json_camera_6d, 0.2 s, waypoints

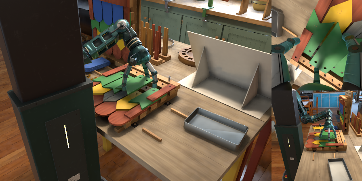R 33 -31 1051, 17 92 34, -70 -13 70, 137, tips 0 -61 152, 74 43 152, -74 42 151. Base. Camera 633, 1 -85 -53
{"arm": {"position": [0.033, -0.031, 1.051], "rotation": [-0.695, 0.359, -0.624, -0.699, -0.130, 0.703], "gripper": 0.137, "thumb": [0.000, -0.061, 0.152], "index": [0.074, 0.043, 0.152], "middle": [-0.074, 0.042, 0.151]}, "base": [0.000, 0.000, 0.000]}

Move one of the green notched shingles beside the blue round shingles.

{"arm": {"position": [0.033, -0.031, 1.052], "rotation": [-0.695, 0.361, -0.622, -0.698, -0.131, 0.704], "gripper": 0.123, "thumb": [0.000, -0.060, 0.152], "index": [0.061, 0.035, 0.156], "middle": [-0.058, 0.034, 0.156]}, "base": [0.000, 0.000, 0.000]}
